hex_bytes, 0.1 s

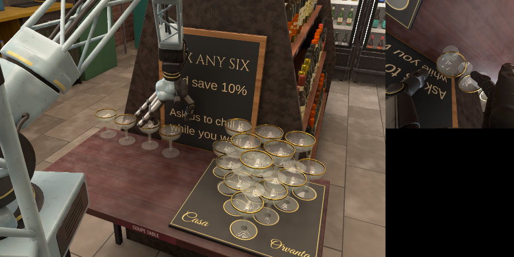R -71 576 1131, -3 99 14, -98 0 -20, 100, tips 0 -63 176, 30 118 163, 0 61 178, -30 123 158. Base. Camera 721, 1 48 88, 100 -2 0

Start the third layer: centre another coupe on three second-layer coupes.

7FC80380A800800800563800800800800800800800800800800800800800800800
